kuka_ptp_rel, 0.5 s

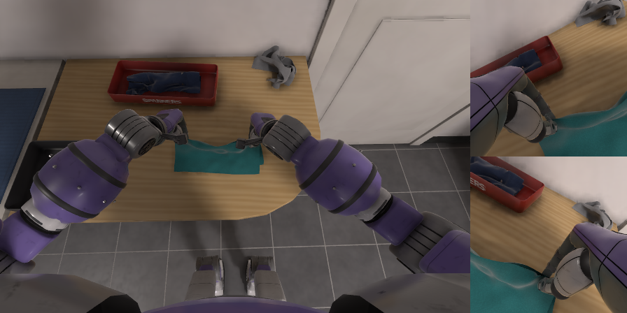R joints 24 26 -47 107 4 -66 56, 393 -47 63, -4 18 -98, 100 1 -4, 0, tips 16 37 124, 16 54 125, 6 45 64, -10 43 56. L joints 16 35 -33 113 14 -62 47, 393 138 79, -5 -17 -98, -100 0 5, 0, tips 15 -40 123, 16 -54 125, 7 -45 63, -10 -43 56. Torso joints 517. Base. Head 0 66. Camera 89 0 639, 41 0 -91, 0 -100 0

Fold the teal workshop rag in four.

R: PTP_REL {A1 3.76, A2 -2.52, A3 0.09, A4 -8.87, A5 4.27, A6 2.89, A7 -2.84}
L: PTP_REL {A1 5.34, A2 -3.35, A3 -1.51, A4 -10.82, A5 3.26, A6 3.03, A7 -3.83}
